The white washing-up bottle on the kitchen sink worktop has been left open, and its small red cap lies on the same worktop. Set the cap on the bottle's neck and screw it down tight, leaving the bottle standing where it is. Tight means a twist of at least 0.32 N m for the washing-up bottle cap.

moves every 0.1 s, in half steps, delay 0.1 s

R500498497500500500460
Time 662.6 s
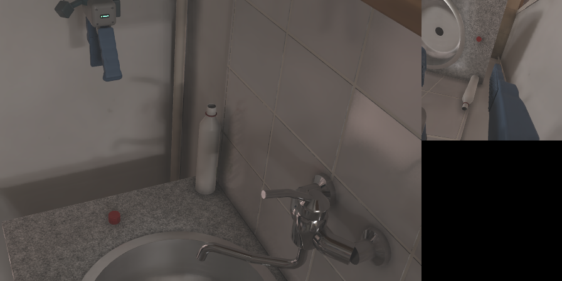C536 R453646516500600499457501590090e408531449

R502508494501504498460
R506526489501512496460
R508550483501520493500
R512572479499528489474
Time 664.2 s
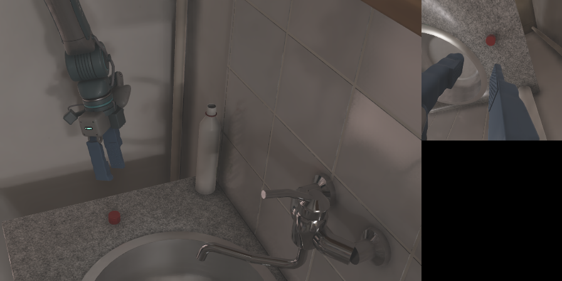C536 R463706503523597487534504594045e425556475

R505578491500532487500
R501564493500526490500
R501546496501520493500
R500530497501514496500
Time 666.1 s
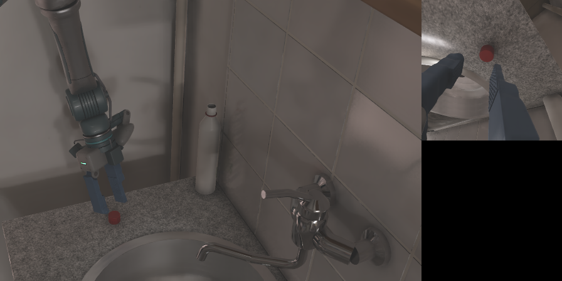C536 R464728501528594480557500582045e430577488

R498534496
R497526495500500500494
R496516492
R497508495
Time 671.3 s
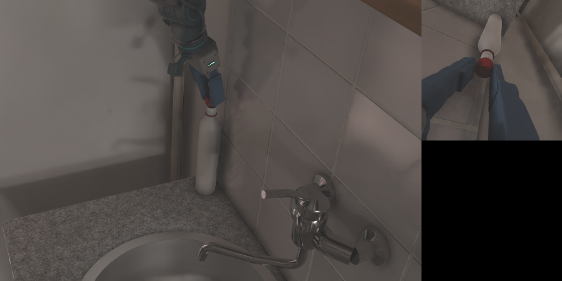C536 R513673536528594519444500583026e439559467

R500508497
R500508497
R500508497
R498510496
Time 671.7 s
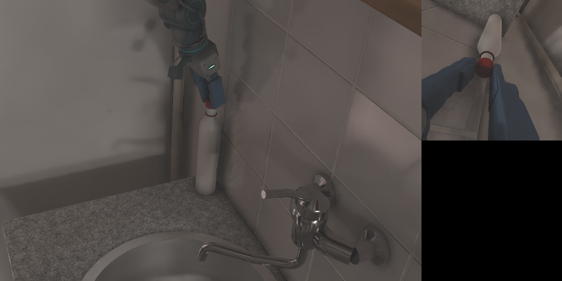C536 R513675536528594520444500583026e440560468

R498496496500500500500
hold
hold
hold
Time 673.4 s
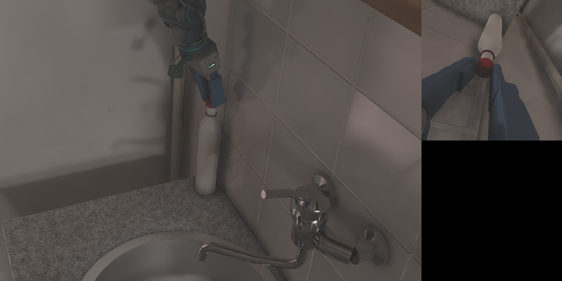C536 R513674536528594520444500583026e439559467

R498506496
R497506497
R498508499
R500508497
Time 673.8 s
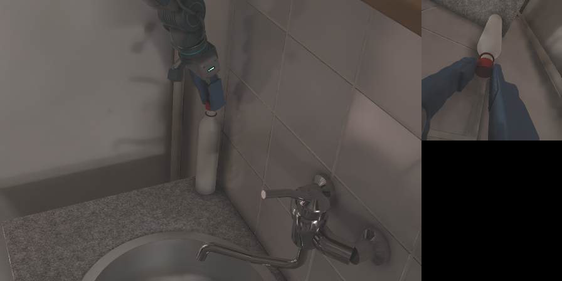C536 R513676536528594520444500583026e440560468

R500508497
R498506496
R498506496
R500496497
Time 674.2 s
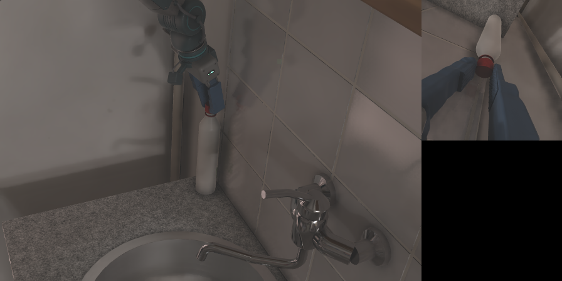C536 R513678536528594520444499583026e440561468

hold
hold
hold
hold
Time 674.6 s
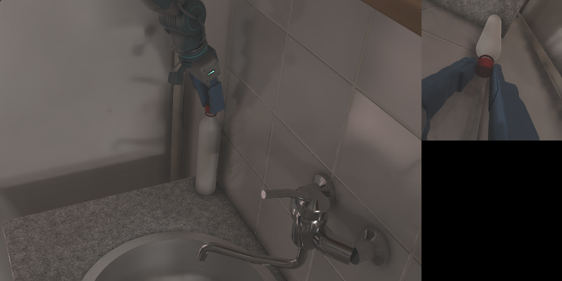C536 R513678536528594520444499583026e440561468

hold
R498496496500500500510
R498496496500500500506
hold
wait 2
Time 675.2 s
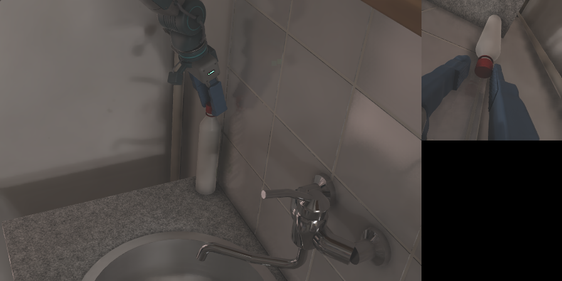C536 R513678536528594520444499583032e440561468

R498490499
R497482500498498499500
R494468501498492499500
R494462498495480496500
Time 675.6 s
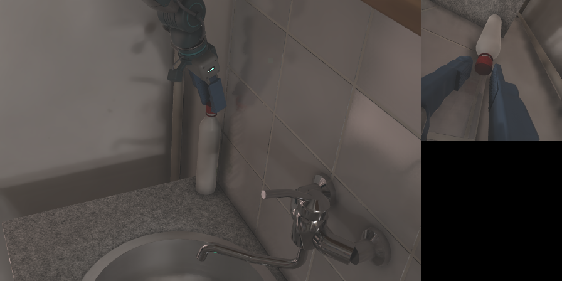C536 R513676537528594519443500582032e440561468

R489472494489452491500
R483488492483426486500
R480500486480410484500
R481504482479402485500
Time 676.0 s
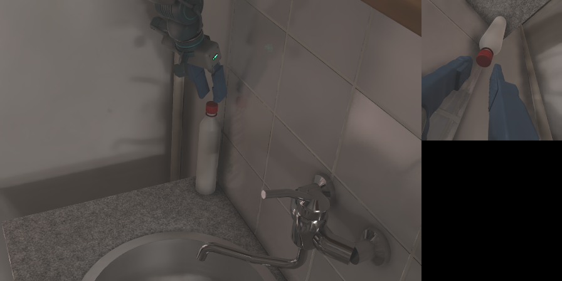C536 R510672536526594522416511553032e438557466

R483506476477400484500
R487508474478400482500
R491510470478402482500
R500510469479406485500
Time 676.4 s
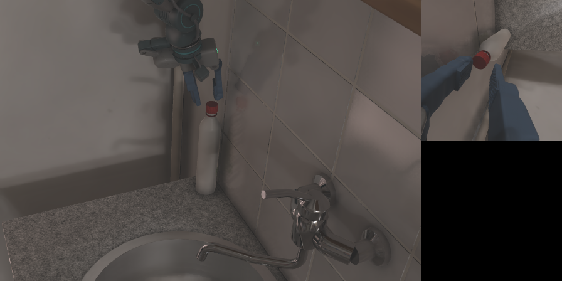C536 R507674532521595523405525482032e438555464

R504510473480416486500
R508510478484428487500
R508508483488446490500
R507504488492464494500
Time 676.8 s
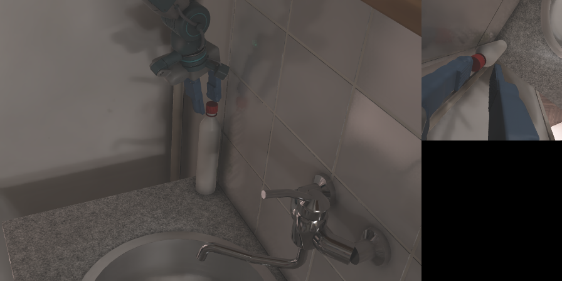C536 R509677527516596521436527428032e441556462

R502500494495482496500
R499498494498494499500
hold
hold
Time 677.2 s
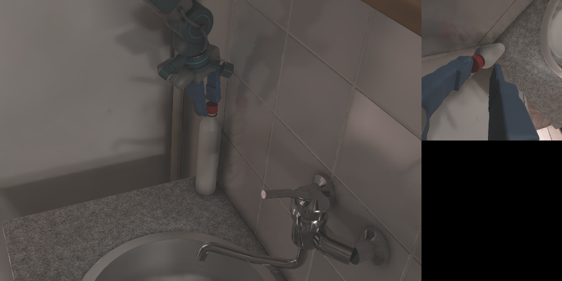C536 R509677526515597521443526422032e442557462

R500514497
R498528496500504500500
R496526499500514500500
R490520500499530502500
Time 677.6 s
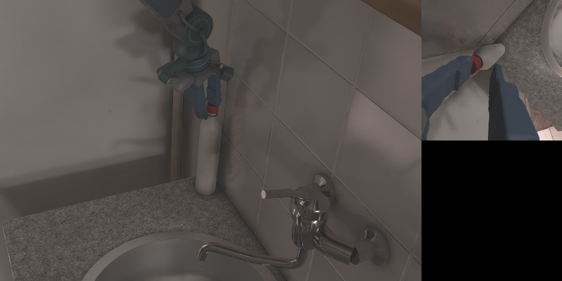C536 R509679526517596521441527424033e442558463

R487520507497552503500
R483520512496572505500
R482520516498586506500
R485520519497594507500
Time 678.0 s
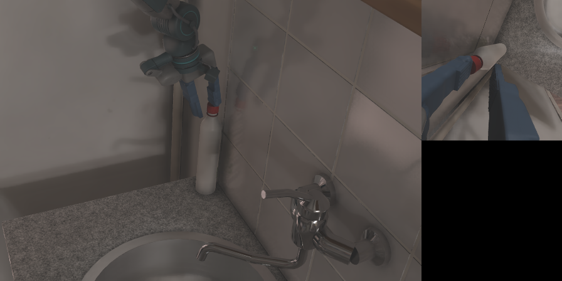C536 R507679529526596513413529461033e438559468

R491520521497598507500
R495520522497598507500
R497520516498586506500
R498520512499566507500
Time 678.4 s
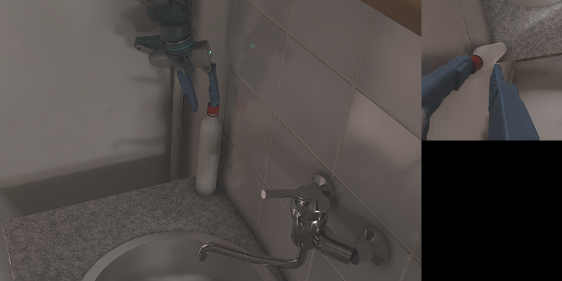C536 R507679535528596494407529523033e437567476

R499510504501540508500
R498496499
R498488493501494506500
R496484489502476504500
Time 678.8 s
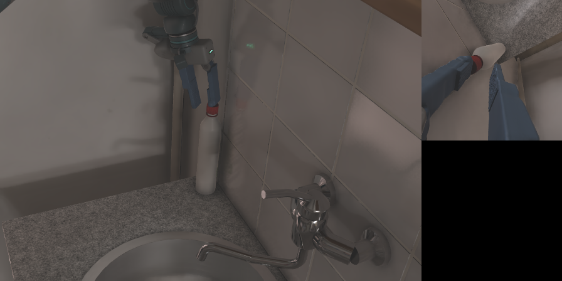C536 R507679536524596489411527537032e438570478

R495484481502450501500
R496488473502424501500
R498494470500408500500
R504496470500402500500
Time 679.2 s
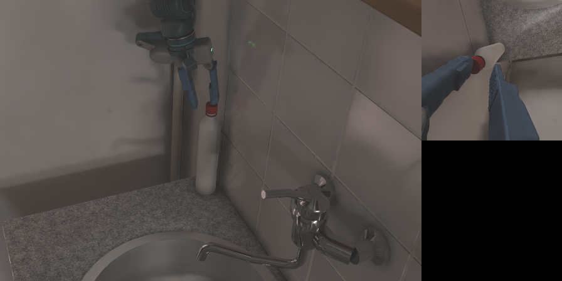C536 R506677532526597500403526499032e437563473

R509498473500404500500
R512498476500408500500
R512498479500420500500
R510502485500438500500
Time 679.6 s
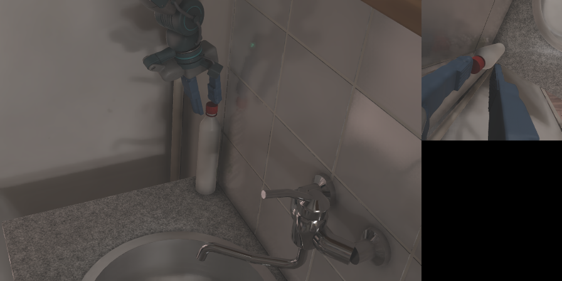C536 R508677528520597516425526439032e439557465

R506510489500460500500
R501522493500480500500
R494524495500502500500
R488520498500520500500
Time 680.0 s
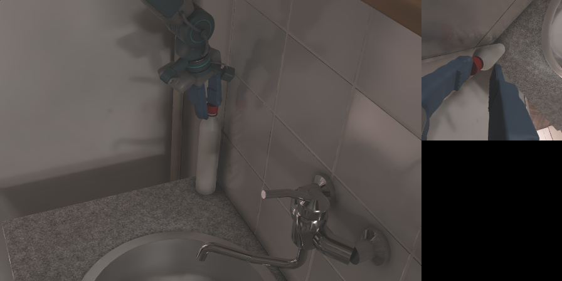C536 R510679526516596522442527423032e443558463

R486520504499542502500
R484520510496564505500
R481520513495580506500
R482520519495590506500
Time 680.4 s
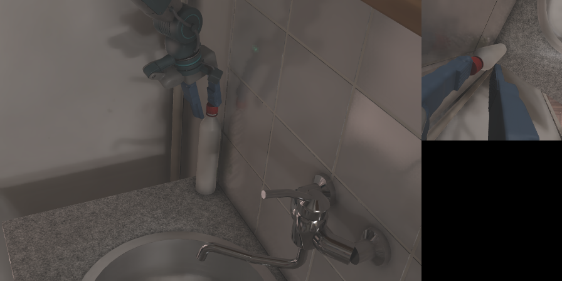C536 R507679529524596515416528454033e439558467

R488520521498596506500
R492520522498600506500
R496520520497594507500
R497520516499576507500
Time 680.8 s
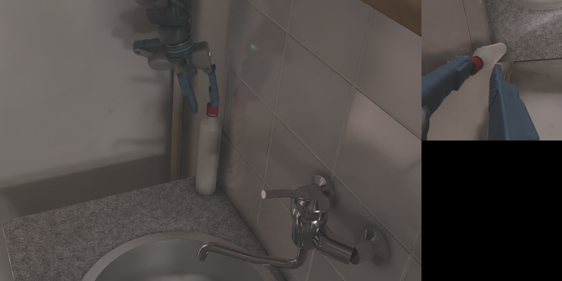C536 R507679533529596498405529510033e437563473

R498516509499552507500
R499502502501528506500
R500490497501506506500
R498484493502486504500
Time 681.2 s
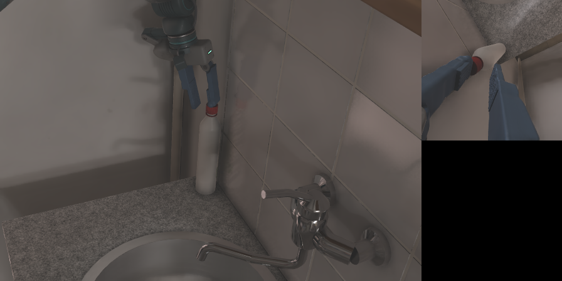C536 R507679536526596489412528539032e438571479

R496482486502464504500
R495486478502436501500
R497492472500414500500
R501496470500404500500
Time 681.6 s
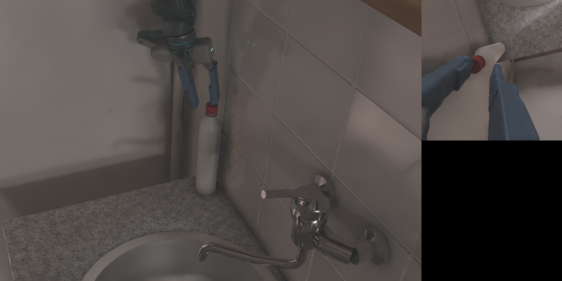C536 R506677533526597498404526507032e437564474

R505498471500402500500
R510498475500406500500
R513496477500412500500
R512500482500428500500
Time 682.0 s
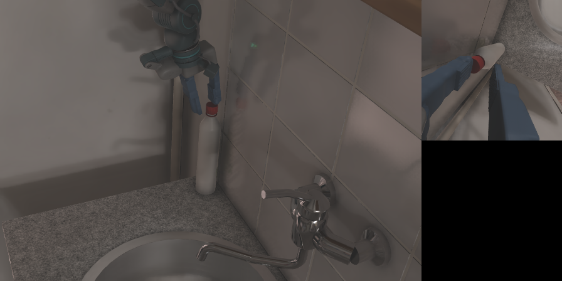C536 R508677528521597515421526445032e439557466

R509506486500448500500
R502518491498472499500
R497524495
R491520498500512500500
